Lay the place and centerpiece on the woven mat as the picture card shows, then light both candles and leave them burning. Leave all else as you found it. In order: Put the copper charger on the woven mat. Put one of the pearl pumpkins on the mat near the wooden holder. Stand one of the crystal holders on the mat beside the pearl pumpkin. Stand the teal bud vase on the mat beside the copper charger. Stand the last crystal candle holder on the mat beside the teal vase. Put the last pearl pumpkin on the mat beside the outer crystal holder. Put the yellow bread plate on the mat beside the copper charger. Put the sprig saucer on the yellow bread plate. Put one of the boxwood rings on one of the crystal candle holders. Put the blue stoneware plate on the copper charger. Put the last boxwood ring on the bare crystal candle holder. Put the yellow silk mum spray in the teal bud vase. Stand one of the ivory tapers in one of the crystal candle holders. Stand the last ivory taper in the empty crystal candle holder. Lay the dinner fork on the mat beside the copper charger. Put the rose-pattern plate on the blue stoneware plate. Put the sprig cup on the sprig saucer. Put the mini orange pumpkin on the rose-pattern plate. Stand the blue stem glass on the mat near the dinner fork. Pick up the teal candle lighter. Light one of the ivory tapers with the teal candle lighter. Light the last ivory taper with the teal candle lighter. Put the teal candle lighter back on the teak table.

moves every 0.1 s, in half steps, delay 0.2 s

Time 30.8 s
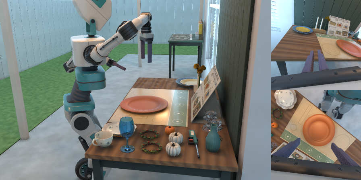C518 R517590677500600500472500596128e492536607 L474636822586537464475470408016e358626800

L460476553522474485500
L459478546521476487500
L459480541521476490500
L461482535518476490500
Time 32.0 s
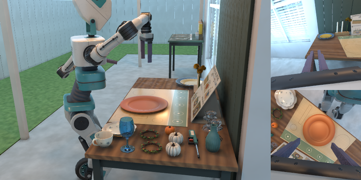C518 R517590677500600500472500596128e492536607 L457628840596527505505500400016e352631777

R503504503504506501500
R503508506509512503500e504516487
R506512508514520502500e507528481
R507514510517526502500e505536474
R510516510520534505500e502542472
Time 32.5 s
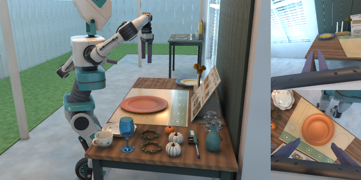C518 R518591677499600505479495598128e493539604 L457628840596527505505500400016e352631777

R513516510524542507500e499552466
R516518510527550509500e496560460
R521518504530556512500e489564456
R527516498532564516500e479564452
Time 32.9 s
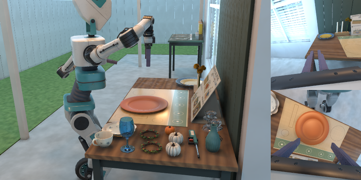C518 R520595680499598521507479597128e493550597 L457628840596527505505500400016e352631777

R531514488533570518500e468566450
R536512477532576519500e458564449
R540510464532582522500e446558449
R541508451533586523500e435552449
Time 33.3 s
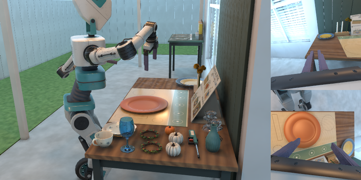C518 R526598678504590544556462574128e486564586 L457628840596527505505500400016e352631777

R544506437530588523500e425540451
R543504423530590523500e415526455
R540502411529590522500e410518461
R534498400526590519500e409502468 Le499498499
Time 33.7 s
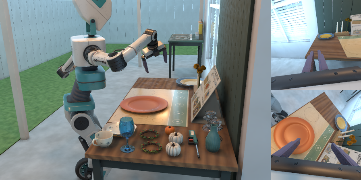C518 R536600666522580556593465513128e470573576 L457628840596527505505500400016e352631777

R527492396524586515500e406486477
R526484386524590512500e401468483
R516474394523580508500e411454492
R511470408518570504500e425450500
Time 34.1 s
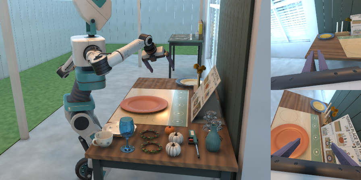C518 R543599644548573548582481446128e450571570 L458628840596527505505500400016e352631777

R507466418516564501500e432442507
R503460431513556498500e444440513
R500458442510548496500e449436518
R499458458510540493500e455436524
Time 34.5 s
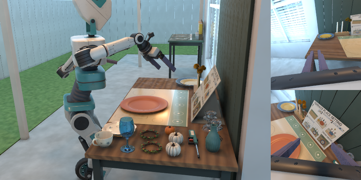C518 R545592625567569528545493411128e435559571 L457628840596527505505500400016e352631777

R499460472507534493500e465438525
R501464482505528491500e475444526
R503470491504520493500e482450524
R501476496504516496500e488460522
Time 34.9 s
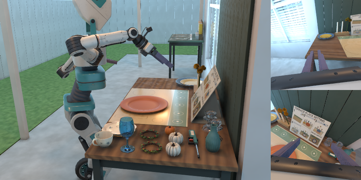C518 R545583616575565511517497401128e427545576 L457628840596527505505500400016e352631777

R501482499504512496500e493470519
R501486501501508496500e493478513
R501492501e497486509
hold
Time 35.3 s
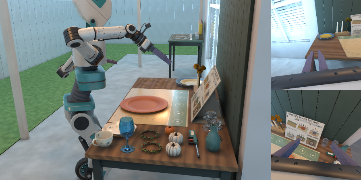C518 R546578616579561504505499400128e425538580 L457628840596527505505500400016e352631777

R500498500
hold
hold
R505518486501506501464
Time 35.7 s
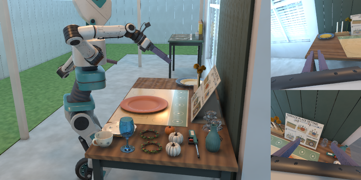C518 R546577616579561503504499400128e425537581 L457628840596527505505500400016e352631777

R511538471502512504500
R513558454502518507500
R513570443502520507500
R510578438502518507500
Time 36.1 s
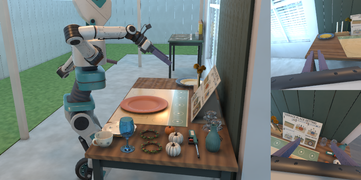C518 R547583612578563499498500400128e427536581 L457628840596527505505500400016e352631777

R504582435502516507500
R500582434502514507500
R497582434502512507500
R496582435500512506500
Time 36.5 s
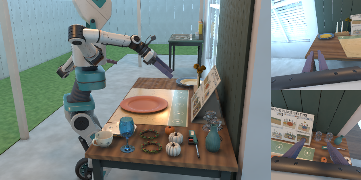C518 R549600598574567490485501401092e431538579 L457628840596527505505500400016e352631777

R494582436500510506500e520514491
R493580435502510507500
R493580435500510508500
R491580437500508506500
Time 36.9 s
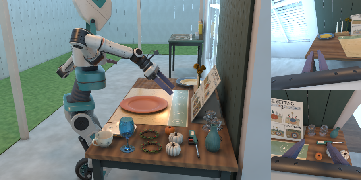C518 R549616585570570485478501402092e434541578 L457628840596527505505500400016e352631777

R487582435500506506500
R484580435502506507500
R482578435502504507500
R479574441500502506500
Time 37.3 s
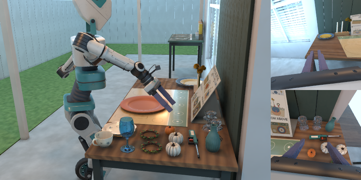C518 R547634571566573482473501404092e438546575 L457628840596527505505500400016e352631777

R476566447500500506500
R481548459500500506500
R485532472
R491516486
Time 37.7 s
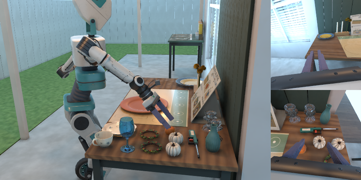C518 R542652557561577482471501404092e444551573 L457628840596527505505500400016e352631777

hold
hold
hold
hold
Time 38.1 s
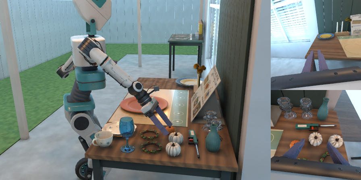C518 R541655554561577482471500404092e444552573 L457628840596527505505500400016e352631777

hold
R501500501
R503500503
hold
hold
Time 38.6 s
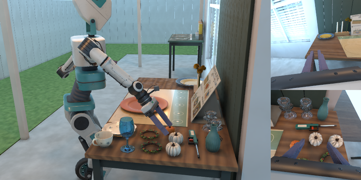C518 R541655554561577482471500404092e444552573 L457628840596527505505500400016e352631777

hold
R510510496
R520524494
R527534492
R529538489
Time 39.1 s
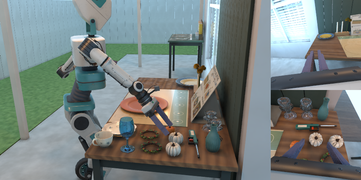C518 R542656554561577482471500404092e446555572 L457628840596527505505500400016e352631777

R529538489
R528534491
R521524492
R513514495499500501474
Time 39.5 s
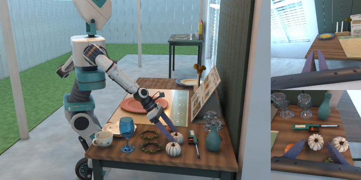C518 R549664552560578482471500404092e453563571 L457628840596527505505500400016e352631777

R507508498
R504504498500500500500
R503502500
hold
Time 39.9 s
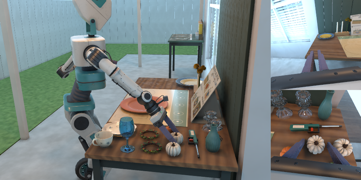C518 R551668552560578482471500404075e455565572 L457628840596527505505500400016e352631777

hold
hold
hold
R500500500500500500493
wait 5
R501480501
R504462507500498500500e496470504
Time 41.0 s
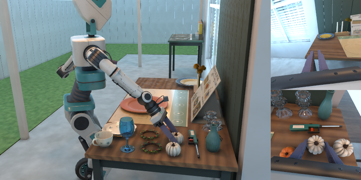C518 R552668551560578482471500404067e455565572 L457628840596527505505500400016e352631777

R512460531500492500500
R521468559500484500500
R530472581500478500500
R536474595500474500500
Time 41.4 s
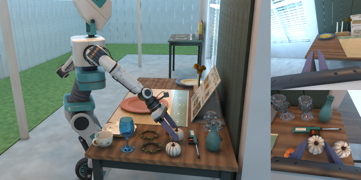C518 R553661556561578484475500403067e454561572 L457628840596527505505500400016e352631777

R539478604500474500500
R539478604501474499500
R536480604503474500500
R534482604501474501500
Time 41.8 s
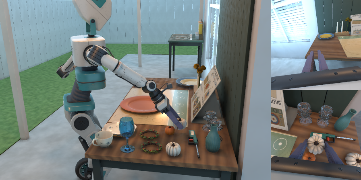C518 R561655577563578496494499400067e456563572 L457628840596527505505500400016e352631777

R532486605500476500500
R531490607501478499500
R528494607501480499500
R527496608501480499500
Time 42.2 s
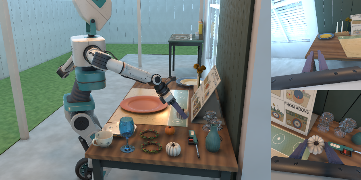C518 R568652600562578508512500401067e462572573 L457628840596527505505500400016e352631777

R525500607501482499500
R522502607501482499500
R521502608500484500500
R521504608500484500500
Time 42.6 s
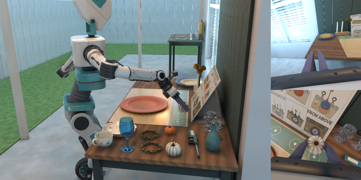C518 R574652624560578517527500404067e470586576 L457628840596527505505500400016e352631777

R521504608501484499500
R522504607501482499500e553546548
R521504606500482500500
R519504607500484500500
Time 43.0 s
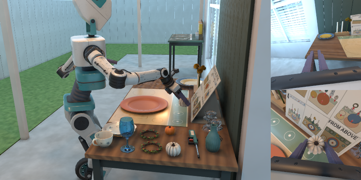C518 R578652648558578525539500408067e482599586 L457628840596527505505500400016e352631777

R519504607500484500500
R522504607501484499500
R521504608501484499500
R519502607500484497500
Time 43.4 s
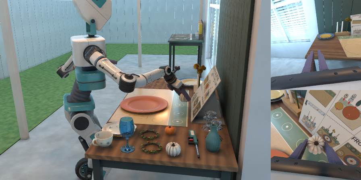C518 R582653671554578532550500414067e493607600 L457628840596527505505500400016e352631777

R519502607500482500500
R519504607500482500500
R518504606500484500500
R517504607501484499500
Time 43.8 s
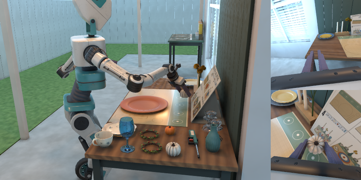C518 R587654695549578538561500421067e502610618 L457628840596527505505500400016e352631777

R514506607501484499500
R510508606501484499500
R505510607501484499500
R501512606500484500500
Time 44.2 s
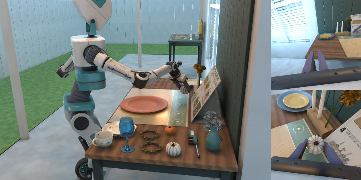C518 R590656716545578544569500428067e507610633 L457628840596527505505500400016e352631777

R497514602500484500500
R494514594500486497500
R495510572501490499500
R497506547500494500500
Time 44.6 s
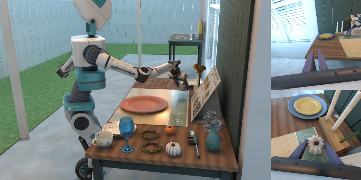C518 R590659742538578550579500439067e509606658 L457628840596527505505500400016e352631777

R498502523500496500500
hold
hold
hold
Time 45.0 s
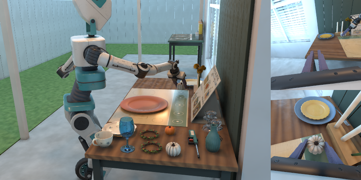C518 R589660751536578551582500442067e509604666 L457628840596527505505500400016e352631777

hold
hold
R499500499
hold
hold
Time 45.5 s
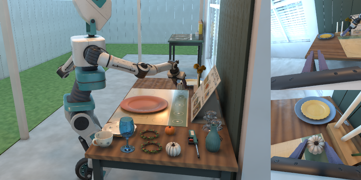C518 R589660751536578551582500442067e509604665 L457628840596527505505500400016e352631777

R500500500
hold
R500508500
R500522500
R499530501
R500526500
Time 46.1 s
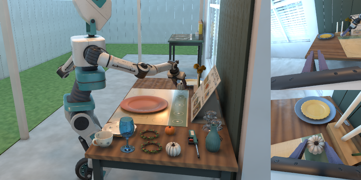C518 R588662750536578551582500442067e508605666 L457628840596527505505500400016e352631777

R500516500500500500525
hold
hold
hold
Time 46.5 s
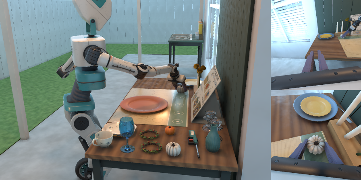C518 R588667750536578551582500442067e507606667 L457628840596527505505500400016e352631777

hold
R500500500
hold
hold
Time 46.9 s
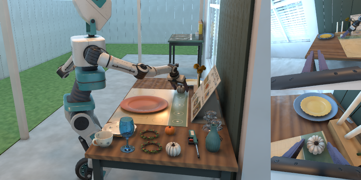C518 R588667750536578551582500442092e507606667 L457628840596527505505500400016e352631777

R493484490
R484468479
R479460469
R479458467500500500492
R482460458500502500500
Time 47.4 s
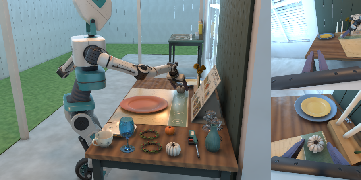C518 R586662747536578551582500442092e509607658 L457628840596527505505500400016e352631777

R483466445500504500500
R484468427501506499500
R485468411501506499500
R488468403503508500500
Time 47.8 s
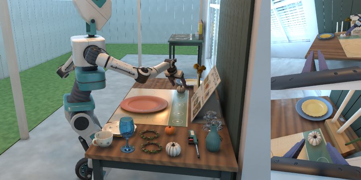C518 R582653737538577550580499440084e509608642 L457628840596527505505500400016e352631777

R491474400503510500500
R493480397501510499500
R496484397501510499500
R500488395501510499500
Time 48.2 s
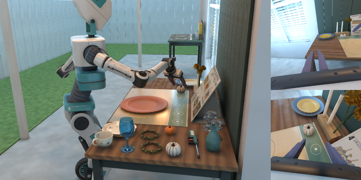C518 R580647715543576549576499435084e505608621 L457628840596527505505500400016e352631777

R502494394501510499500
R503496395501510499500
R505496394501512499500
R505494394501512499500
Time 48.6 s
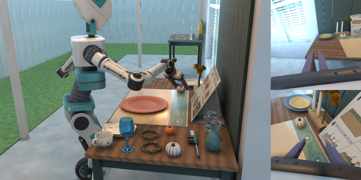C518 R580645692548575546570499429084e496605604 L457628840596527505505500400016e352631777

R505496394501512499500
R505496394501512499500
R505496394501510499500
R505496394500510500500
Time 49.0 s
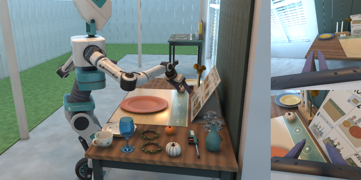C518 R581644668553573542563499423084e487600590 L457628840596527505505500400016e352631777

R505496394500512500500
R505496394501512499500
R505496394501512499500
R506496392501514499500
